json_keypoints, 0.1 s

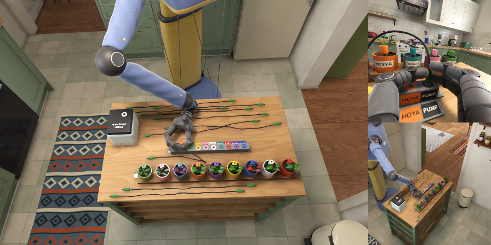R 716 -554 952, 64 -76 -2, -76 -64 7, 2, tips 0 -14 158, 15 8 160, -15 13 161. Base. Camera 1196 -734 2071, -45 23 -87, 52 85 -4
{"arm": {"points": [638.3, -462.3, 954.3, 724.0, -547.1, 951.8, 707.3, -561.1, 953.2], "thumb": [0.0, -13.9, 158.3], "index": [15.2, 8.1, 160.1], "middle": [-15.2, 12.8, 161.0]}, "base": [0.0, 0.0, 0.000]}

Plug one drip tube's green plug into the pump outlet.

{"arm": {"points": [638.0, -462.8, 952.2, 722.9, -548.1, 949.6, 707.6, -561.0, 950.9], "thumb": [0.0, 8.9, 142.3], "index": [15.2, -10.9, 148.0], "middle": [-15.2, -9.2, 148.0]}}
